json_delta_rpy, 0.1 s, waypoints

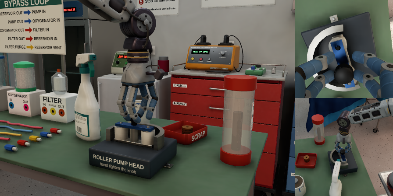R 651 -238 139, 0 0 -100, -97 25 0, 28, tips 18 -22 147, 18 22 146, -18 23 147, -18 -23 147. Base. Camera -42 -623 352, 87 45 -20, 46 -89 0

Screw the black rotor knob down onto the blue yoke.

{"arm": {"position": {"x": -2.3, "y": 0.6, "z": -0.3}, "rotation": {"roll": 0.0, "pitch": 0.1, "yaw": -7.5}, "thumb": {"thumb_x": 0.0, "thumb_y": -0.2, "thumb_z": 0.1}, "index": {"index_x": 0.0, "index_y": 0.3, "index_z": 0.1}, "middle": {"middle_x": 0.0, "middle_y": -7.8, "middle_z": -2.0}, "ring": {"ring_x": 0.0, "ring_y": 6.9, "ring_z": -1.9}}, "base": {"forward": 0.1, "left": 0.0, "turn_left": 0.0}}
